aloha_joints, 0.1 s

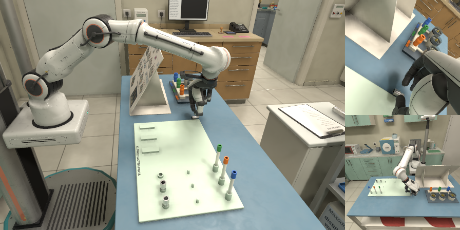R joints 18 46 59 -5 103 -145, 694 -112 33, 0 -14 -99, -1 99 -14, 13, tips 24 42 155, 25 91 157, 9 62 106, -14 57 94, -30 56 85. Torso joints 450. Base. Camera 440 -939 541, 15 84 -52, 99 -16 4
[0.306, 0.796, 1.034, -0.086, 1.802, -2.537, 0.09, 0.024, 0.042, 0.155, 0.025, 0.091, 0.157, 0.009, 0.062, 0.106, -0.014, 0.057, 0.094, -0.030, 0.056, 0.085, 0.450, 0.000, 0.000, 0.000]

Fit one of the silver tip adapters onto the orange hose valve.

[0.290, 0.809, 1.028, -0.122, 1.802, -2.557, 0.09, 0.024, 0.043, 0.154, 0.024, 0.091, 0.157, 0.009, 0.062, 0.106, -0.014, 0.057, 0.094, -0.030, 0.055, 0.085, 0.450, 0.000, 0.000, 0.000]
